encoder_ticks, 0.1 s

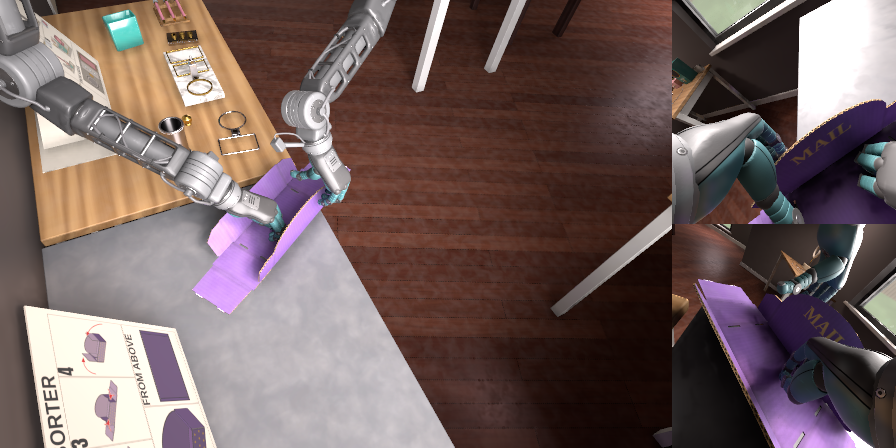R joints 3 13 -43 80 30 -38 -28, 381 -1 776, 1 2 -100, 55 84 2, 0, tips 20 64 112, 21 71 124, -2 70 124, -14 70 121. L joints 29 35 -75 97 13 -74 94, 418 134 845, -18 -10 -98, -90 -39 21, 71, tips 15 36 106, 21 -51 123, 5 -48 121, -11 -46 115. Torso joints 545. Base. Camera 924 -209 1607, -46 36 -81, 53 84 7
2078,2201,1564,2957,2394,1621,1726,0,20,64,112,21,71,124,-2,70,124,-14,70,121,2381,2449,1192,3152,2191,1211,3118,71,15,36,106,21,-51,123,5,-48,121,-11,-46,115,545,0,0,2048

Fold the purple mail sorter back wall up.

2080,2194,1564,2941,2378,1619,1731,0,21,64,111,17,77,126,-2,68,123,-12,74,122,2381,2449,1192,3153,2194,1208,3117,71,15,36,106,20,-50,122,5,-48,120,-11,-49,118,544,0,0,2048
